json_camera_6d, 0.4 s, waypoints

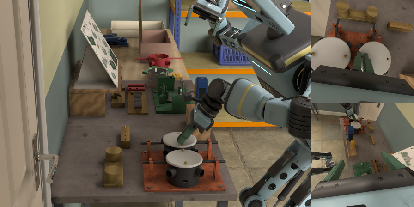R 183 -303 2039, -32 85 -42, -91 -40 -12, 110. L 86 116 1640, -59 73 33, 7 -36 93, 8. Camera 1630, 2 -93 -37
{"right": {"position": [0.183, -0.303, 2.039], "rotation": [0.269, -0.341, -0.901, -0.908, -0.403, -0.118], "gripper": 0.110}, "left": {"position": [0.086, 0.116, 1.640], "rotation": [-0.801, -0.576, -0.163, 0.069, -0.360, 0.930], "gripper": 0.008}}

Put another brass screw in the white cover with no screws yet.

{"right": {"position": [0.183, -0.303, 2.039], "rotation": [0.269, -0.341, -0.901, -0.908, -0.403, -0.118], "gripper": 0.110}, "left": {"position": [0.086, 0.116, 1.640], "rotation": [-0.801, -0.576, -0.163, 0.069, -0.360, 0.931], "gripper": 0.021}}
